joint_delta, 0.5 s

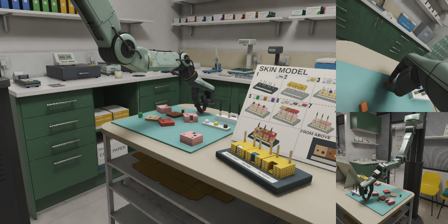R joints -3 27 59 -20 -51 33, 768 -6 39, 5 -1 -100, 92 -38 5, 0, tips 20 43 148, 22 69 150, 8 53 87, -13 48 78. Torso joints 813. Base. Camera -218 -681 347, 71 65 -27, 67 -74 1

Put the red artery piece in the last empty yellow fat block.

R564408712552411390500t501511497i502490497m500500493r500501493 B500500500
